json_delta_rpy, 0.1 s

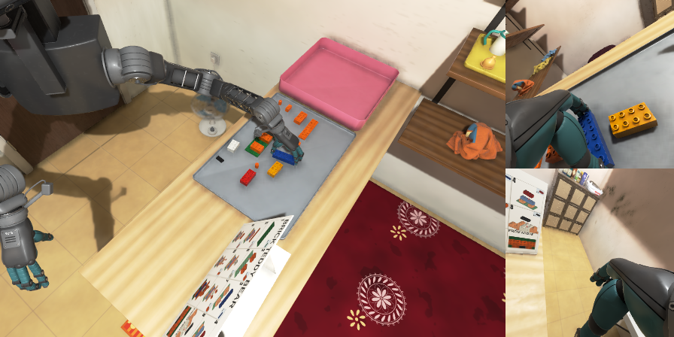R 636 10 1011, 0 0 -100, 100 0 0, 96, tips 15 -12 123, 21 106 124, 4 106 125, -13 107 122. L 294 750 803, 0 0 -100, -59 -81 0, 90, tips 16 5 124, 23 -100 125, 6 -100 125, -10 -41 58. Base. Camera 950 423 1781, -53 16 -83, 21 98 5

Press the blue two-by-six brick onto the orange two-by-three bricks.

{"left": {"position": {"x": -1.5, "y": -1.3, "z": 11.9}, "rotation": {"roll": 0.0, "pitch": 0.0, "yaw": -1.2}, "grip": 0.78}}
